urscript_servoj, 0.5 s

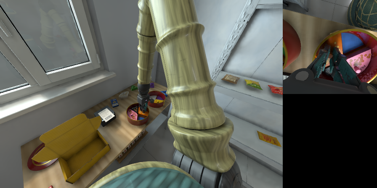R joints 148 9 -19 131 12 -16 144, 523 -391 58, 0 0 -100, -8 100 0, 11. Torso joints 498. Base. Camera 117 -53 638, 62 -48 -62, -62 -79 0
servoj([2.5759, 0.1506, -0.3274, 2.2802, 0.2009, -0.2869, 2.5079])
rq_move(229)
set_torso([0.498])
set_base([0.000, 0.000, 0.0000])

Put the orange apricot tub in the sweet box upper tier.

servoj([2.5734, 0.1526, -0.3266, 2.2809, 0.2012, -0.2821, 2.5073])
rq_move(204)
set_base([0.000, 0.000, 0.0003])
